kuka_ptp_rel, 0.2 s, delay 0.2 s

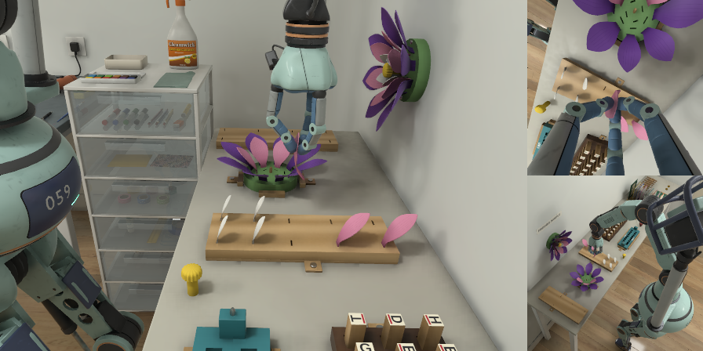R joints -5 26 106 -1 40 -2, 469 42 140, 1 0 -100, 99 13 1, 1, tips 0 -10 146, 7 3 146, -7 4 146. Torso joints 290. Base. Camera 481 -534 365, -10 89 -44, 99 13 3

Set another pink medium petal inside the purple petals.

PTP_REL {A1 -5.68, A2 0.13, A3 0.36, A4 -0.91, A5 -0.17, A6 6.12}
GRIP(0.0)
